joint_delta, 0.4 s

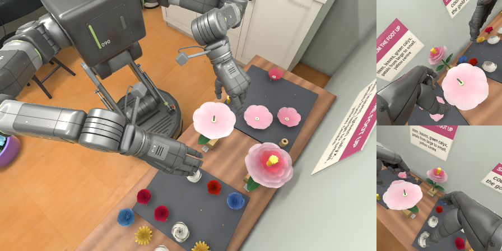R joints -61 145 75 76 116 -51 19, 624 -102 224, -14 31 -94, 91 41 0, 96, tips 15 -12 123, 21 106 124, 4 106 125, -13 107 122, -28 104 102. L joints 91 29 -61 96 49 -91 51, 606 102 212, 11 0 -99, -99 8 -11, 49, tips 16 -3 125, 15 -91 126, 6 -43 74, -10 -40 66, -21 -39 59. Torso joints 198. Base. Camera 806 -193 747, -38 26 -89, 64 77 -5

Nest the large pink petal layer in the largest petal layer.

R500501500499500500500500 L387682520627422646497474t500483500i500520500m500500500r500500500l500500501 B500500500
